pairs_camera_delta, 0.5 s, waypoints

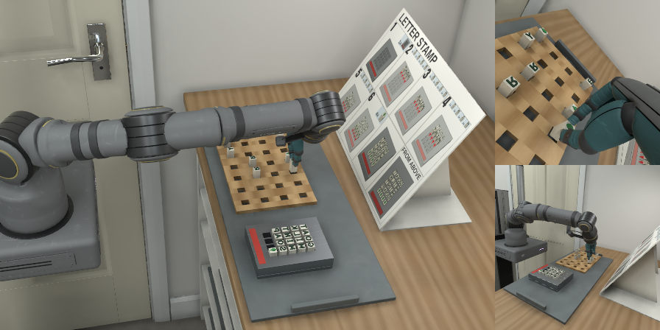R 98 -14 1394, -3 78 63, -21 -62 75, 1, tips 13 29 104, 14 49 105, 5 36 59. Base. Camera 913, 3 -78 -63

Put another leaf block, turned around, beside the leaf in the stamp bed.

position x=-7 y=+0 z=-47 rotation rx=-0.8 ry=+17.7 rz=+14.2 grip=-1 thumb thumb_x=+1 thumb_y=+12 thumb_z=-4 index index_x=+2 index_y=-12 index_z=-4 middle middle_x=+0 middle_y=+0 middle_z=-5 | base forward=+0 left=+0 turn_left=+0.0
